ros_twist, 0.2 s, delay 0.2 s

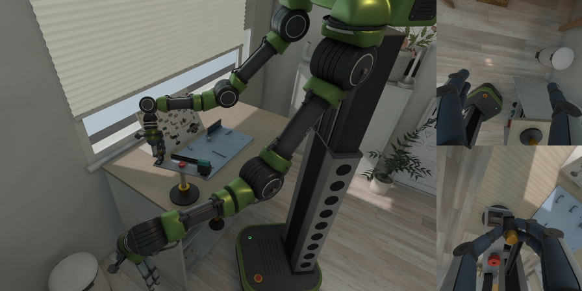R 645 -114 1022, -17 -4 -99, -12 -99 6, 16, tips 0 -17 144, 12 16 146, -12 16 146. L 671 437 1020, 9 3 -100, 79 -61 6, 126, tips 0 75 145, 12 -74 147, -12 -74 147. Base. Camera 465 862 1803, -7 -79 -60, -100 9 1

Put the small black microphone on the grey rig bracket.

right_twist: {linear: {x: 0.014, y: 0.000, z: 0.000}, angular: {x: 0.00, y: 0.00, z: 0.00}}
right_gripper: {position: 0.001}
right_thumb: {thumb_x: 0.000, thumb_y: 0.000, thumb_z: 0.000}
right_index: {index_x: 0.000, index_y: 0.000, index_z: 0.000}
right_middle: {middle_x: 0.000, middle_y: 0.000, middle_z: 0.000}
left_twist: {linear: {x: 0.000, y: 0.000, z: 0.000}, angular: {x: 0.00, y: 0.00, z: 0.00}}
left_gripper: {position: 0.126}
left_thumb: {thumb_x: 0.000, thumb_y: 0.000, thumb_z: 0.000}
left_index: {index_x: 0.000, index_y: 0.000, index_z: 0.000}
left_middle: {middle_x: 0.000, middle_y: 0.000, middle_z: 0.000}
cmd_vel: {linear: {x: 0.000, y: 0.000}, angular: {z: 0.00}}
